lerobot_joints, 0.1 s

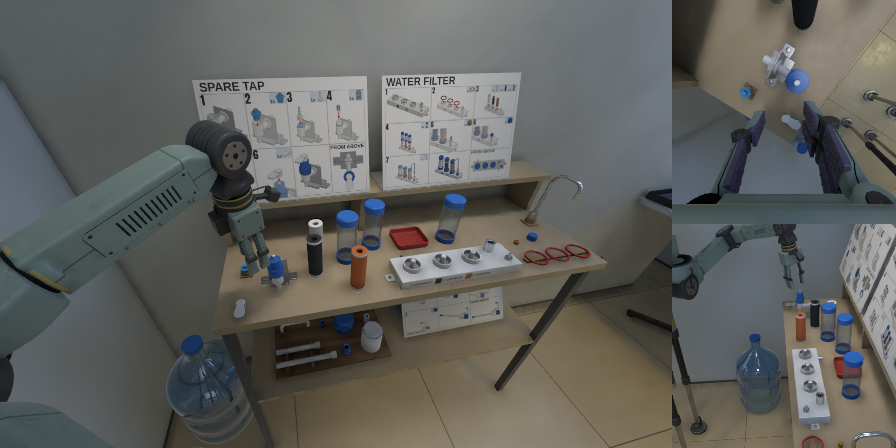R joints -62 103 69 108 78 99 13, 701 47 142, 16 -1 -99, -87 -47 -14, 48. Torso joints 569. Base. Camera 242 -22 517, 80 -20 -57, -25 -97 0
{"j1.pos": -62.5, "j2.pos": 102.7, "j3.pos": 69.2, "j4.pos": 108.0, "j5.pos": 77.8, "j6.pos": 98.7, "j7.pos": 12.9, "grip.pos": 40, "t1.pos": 569.4, "forward.pos": 0.0, "left.pos": 0.0, "turn_left.pos": 0.0}

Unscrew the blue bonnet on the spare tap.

{"j1.pos": -56.4, "j2.pos": 105.2, "j3.pos": 70.6, "j4.pos": 102.1, "j5.pos": 74.1, "j6.pos": 101.8, "j7.pos": 27.9, "grip.pos": 40, "t1.pos": 569.8, "forward.pos": 0.1, "left.pos": 0.0, "turn_left.pos": 0.0}
